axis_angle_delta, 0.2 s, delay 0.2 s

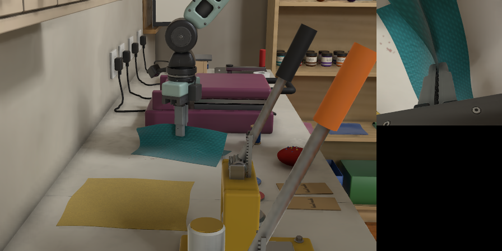R 646 249 52, 0 0 -100, 38 -92 0, 2. Camera -256 1061 406, 71 -65 -27, -68 -74 1

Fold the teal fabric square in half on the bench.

position: -0.1 0.4 3.9; rotation: -0.85 0.45 -0.28 0.2; gripper: 0.5
